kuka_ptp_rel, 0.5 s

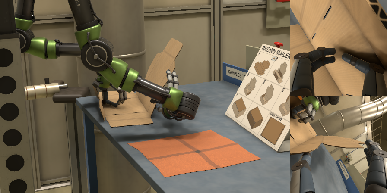R joints 20 8 55 61 -101 -103, 451 -118 105, 16 94 30, 30 -33 89, 126, tips 0 -78 144, 12 74 146, -12 74 147. L joints -22 -22 109 -4 -93 -35, 333 82 13, 30 -45 -84, -46 70 -54, 13, tips 0 16 130, 12 -14 130, -12 -14 131. Torso joints 714. Base. Camera -243 -1759 536, 34 91 -25, 93 -36 -4

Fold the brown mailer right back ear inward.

R: PTP_REL {A1 1.32, A2 0.01, A3 -0.86, A4 0.23, A5 1.18, A6 -3.35}
L: PTP_REL {A1 -0.16, A2 -0.09, A3 0.17, A4 0.01, A5 -0.09, A6 0.16}
L: GRIP(23.6)
L: SET_thumb({thumb_x 0.0, thumb_y -1.6, thumb_z 0.1})
